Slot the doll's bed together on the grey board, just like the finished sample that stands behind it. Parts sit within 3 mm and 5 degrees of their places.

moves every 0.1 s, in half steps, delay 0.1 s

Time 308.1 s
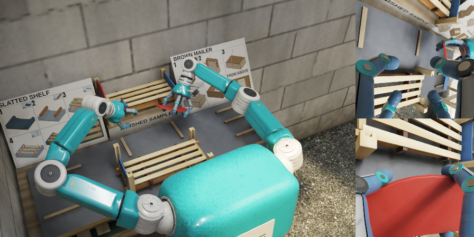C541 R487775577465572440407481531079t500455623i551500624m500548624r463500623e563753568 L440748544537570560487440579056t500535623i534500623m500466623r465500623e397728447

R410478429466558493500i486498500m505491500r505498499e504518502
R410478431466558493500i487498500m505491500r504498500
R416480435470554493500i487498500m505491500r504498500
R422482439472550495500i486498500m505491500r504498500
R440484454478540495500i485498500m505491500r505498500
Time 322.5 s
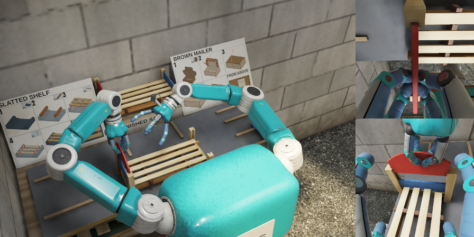C541 R463758530435545439489574566126t500430623i569500623m500569623r430500623e568752569 L436767515512597478534517592006t500510623i509500623m500491623r490500623e402727462

L502528498502500500500t499483489i481504487m498519487r521504487
L500524498t499483489i481504487m498519487r521504487
L500516498t499483489i480504487m498519487r521504487
L502508498t499483489i481504487m498519487r521504487
Lt499483489i481504487m498519487r521504487
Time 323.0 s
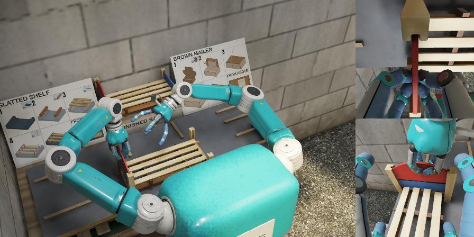C541 R463758530435545439489574566126t500430623i569500623m500569623r430500623e568752569 L436775515512597478534517593006t500510623i509500623m500491622r490500623e401729461

Lt499483489i481504487m498519487r521504487
Lt499483489i481504487m498519487r521504487
Lt499483489i481504487m498519487r521504487
Lt499483489i481504487m498519487r521504487
R506500502502500500500t500506500i494500500m500494500r507500500 Lt500489494i488503493m499512493r513503493
R518506509510498498500t500512500i489500500m500488500r512500500 Lt500498499i498500499m500502499r502500499
R533516519520496495500i489500500r511500500 Lt500501500i501500500m500499500r499500500
R553526532534492491500t500509499i490500499m500489499r511500499 L502498498t500502500i502500500m500498500r498500500
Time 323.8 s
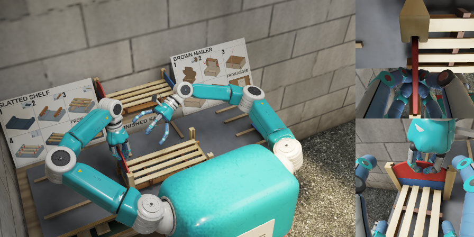C541 R464759531436547440489572569115t500436624i564500624m500564624r436500624e569751570 L436776515512597478534517593007t500511623i509500623m500491623r489500623e401729461

R573536544546490488500t500505500i490500500m500490500r510500500 Lt500503500i503500500m500497500r497500500
R586544553555490486500t500505500i496500500m500496500r505500500e566462508 L500496498t500506499i507500499m500493499r494500499
R592548555559488486500t500505500i495500500m500496500r505500500e570458504 L500490498t500515499i516500499m500484499r485500499
R592550555559488484500t500499500i498500500e566462500 L500478498t500512500i514500500m500486500r487500500
R586550553555488484500t500500501i490500500m500490500r510500500e562472498 L502468498i510500501m500490501r491500501
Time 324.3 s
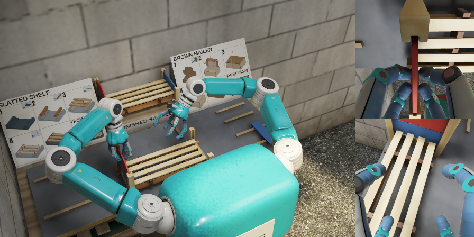C541 R484771545446576462488537592092t500447623i552500623m500552623r448500623e584743572 L436775515512597478534517593022t500518623i517500622m500483622r482500622e401729461

R574550547546490488500t500502500i499500500m500499500r501500500 L502458500t500502501i503500501m500496501r497500501
R559550534536492489500t500504500i496500500m500495500r504500500 L500454500
R535544519524496493500t500504499i503500500m500503500r496500500 L500464498
R518536509512498496500r497500500 L500476498
R508524502 L500488498
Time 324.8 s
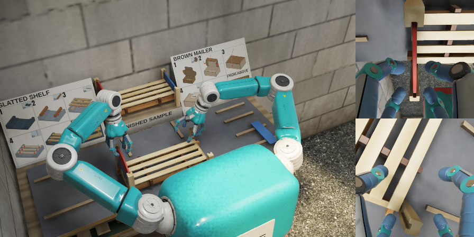C541 R502785557457590491482501598084t500449623i547500623m500547623r453500623e597739572 L436766515512597479534516593039t500526624i526500623m500474623r474500623e402725461

R502514500
hold
R500498498
hold
R502498498502500500500
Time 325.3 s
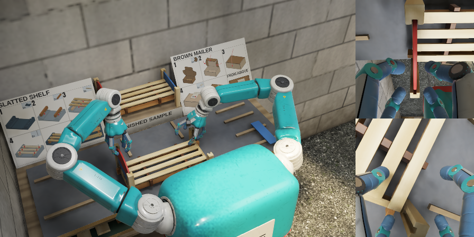C541 R503789557457590493482500598086t500451623i550500623m500549623r450500623e597741572 L436764514512597478534516593039t500526624i526500623m500474623r474500623e403725461

R500498498
hold
hold
R500500498
R500504498
R498508498
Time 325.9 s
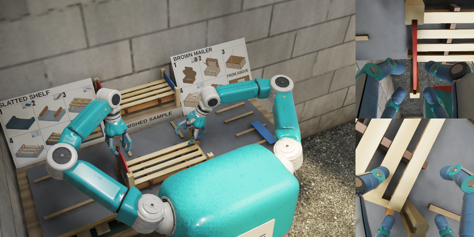C541 R502789557457590493482499598086t500451623i550500623m500549623r450500623e597741572 L436764515512597478534516593039t500526624i526500623m500474623r474500623e403725461

R498510498
R498510498
R498506498
R496502496
R496500496
